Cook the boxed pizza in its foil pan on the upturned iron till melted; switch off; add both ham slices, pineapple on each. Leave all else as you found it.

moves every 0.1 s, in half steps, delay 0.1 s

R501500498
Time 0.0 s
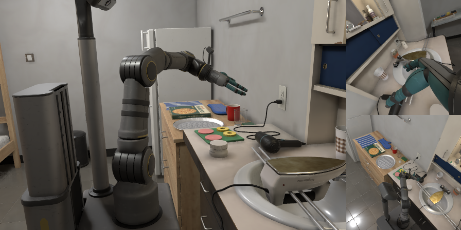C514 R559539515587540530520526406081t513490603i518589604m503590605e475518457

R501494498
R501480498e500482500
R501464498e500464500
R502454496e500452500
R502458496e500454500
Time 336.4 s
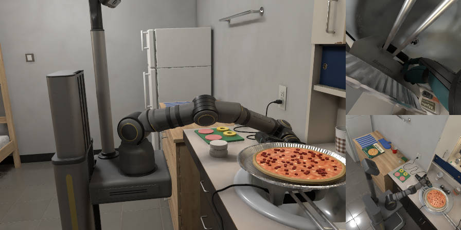C514 R596592455494468405519593468000t527565579i523593602m505534554e525556491

R475498496
R474498493
R476498490
R478500486i501499501
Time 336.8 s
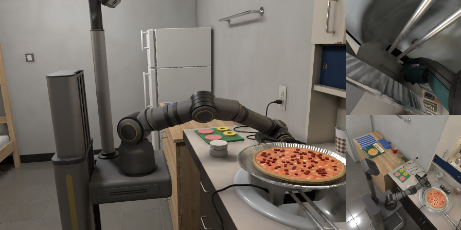C514 R592592455494468405519593468000t527565579i524593601m505534554e523552488

R484500487
hold
hold
hold
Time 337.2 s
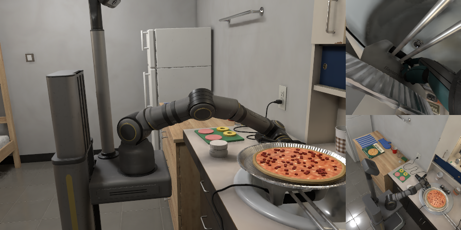C514 R590592454494468405519593468000t527565579i525592602m505534554e522550487

R499498497i499500500
hold
Ri498501499
R496498503
R496498507
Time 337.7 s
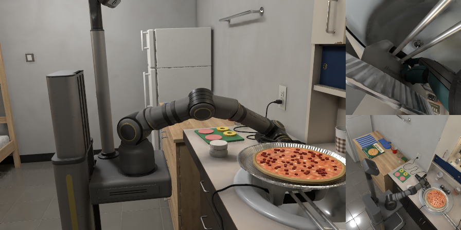C514 R590592454494468405519593468000t527565579i525592602m505534554e522550486

R506498514e504510502
R521500520
R538500513
R547500505i501500500
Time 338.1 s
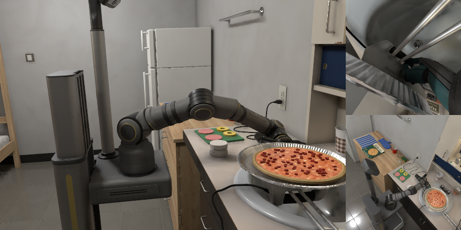C514 R590591455494468405519593468000t527565579i524593601m505534554e522550487

R538500497
R523500492
hold
R501498494
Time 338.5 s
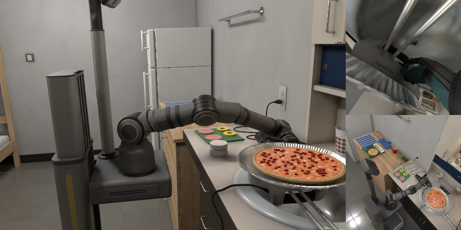C514 R596591456493468405519593468000t527565579i524593601m505534554e525556491

R493498496i500499501
R485498499
R480500499
R477498497i500499500
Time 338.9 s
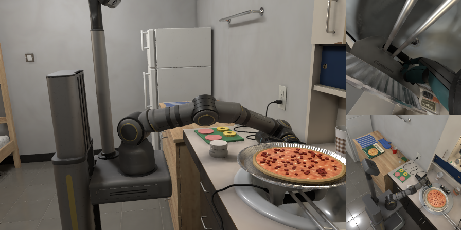C514 R596591455494468405519593468000t527565579i524593602m505534554e525556490

R476498494
R475498491
R477498488
R480500487
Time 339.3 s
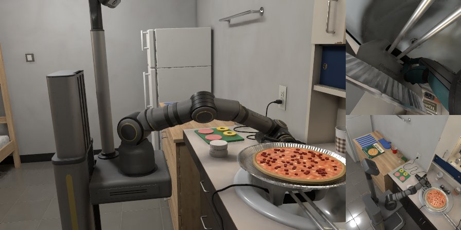C514 R592591455494468405519593468000t527565579i524593602m505534554e523552488

R486498488
Ri500499501
hold
hold
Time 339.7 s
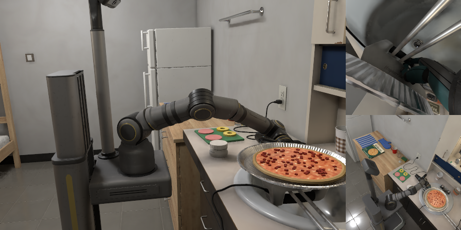C514 R590591454494468405519593468000t527565579i525592602m505534554e522550486

hold
hold
R497500501i499500500
R496500507
R504500514
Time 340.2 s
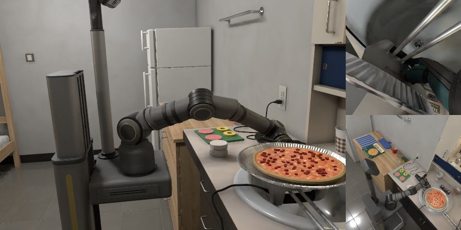C514 R589591454494468405519593468000t527565579i525592602m505534554e522550486

R516500517i499500500
R528500515
R534500509
R529500502
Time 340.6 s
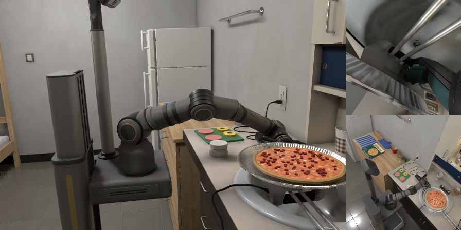C514 R591591456494468405519593468000t527565579i524592602m505534554e523551488

R519498494
R508498493
R502498492
R494500494i501500500
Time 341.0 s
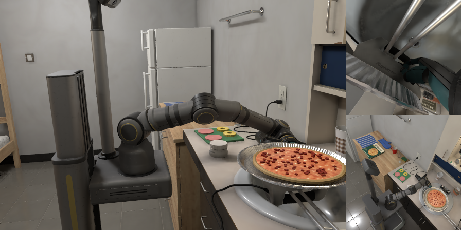C514 R595591456494468405519593468000t527565579i524592602m505534554e524554490

R485500494
R479500493e491486479
R478498491
R477498488i502500499
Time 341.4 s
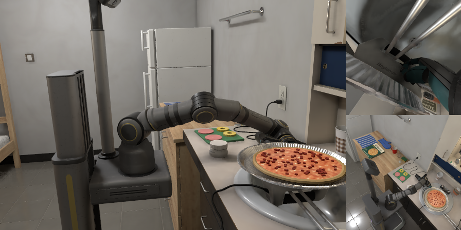C514 R593592455494468405520593468000t527565579i523592602m505534554e524553489

R479498484
hold
hold
Ri500501500
